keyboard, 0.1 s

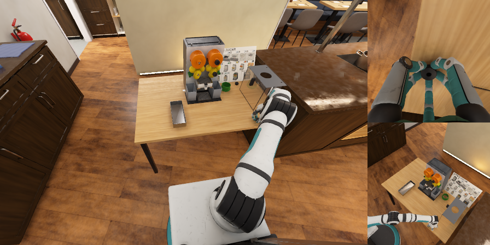R 563 805 666, 0 100 0, 46 0 89, 27, tips 0 -21 145, 20 -7 145, 13 18 145, -12 18 145, -20 -7 145. Base. Head -9 52. Camera 823, 0 78 62, 100 0 0

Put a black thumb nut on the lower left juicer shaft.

> r3 x15
